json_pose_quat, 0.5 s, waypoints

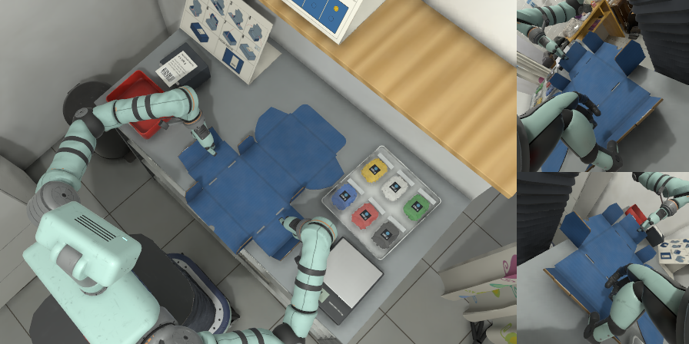R 502 -193 56, 1 -17 -99, -1 99 -17, 30, tips 13 10 91, 13 67 91, 5 37 63. L 496 196 55, 0 16 -99, -2 99 16, 31, tips 13 -9 91, 13 -67 91, 5 -37 62. Base. Camera 256 -369 1511, 20 25 -95, 73 -68 -3
{"right": {"position": [0.502, -0.193, 0.056], "rotation": [0.006, -0.004, 0.996, -0.084], "gripper": 0.030, "thumb": [0.013, 0.010, 0.091], "index": [0.013, 0.067, 0.091], "middle": [0.005, 0.037, 0.063]}, "left": {"position": [0.496, 0.196, 0.055], "rotation": [0.002, -0.010, 0.997, 0.082], "gripper": 0.031, "thumb": [0.013, -0.009, 0.091], "index": [0.013, -0.067, 0.091], "middle": [0.005, -0.037, 0.062]}, "base": [0.000, 0.000, 0.000]}

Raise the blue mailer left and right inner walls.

{"right": {"position": [0.502, -0.157, 0.064], "rotation": [0.001, -0.007, 0.995, 0.099], "gripper": 0.025, "thumb": [0.012, 0.014, 0.089], "index": [0.013, 0.068, 0.091]}, "left": {"position": [0.496, 0.159, 0.062], "rotation": [0.001, -0.011, 0.995, -0.099], "gripper": 0.025, "thumb": [0.012, -0.014, 0.089], "index": [0.013, -0.068, 0.091]}}
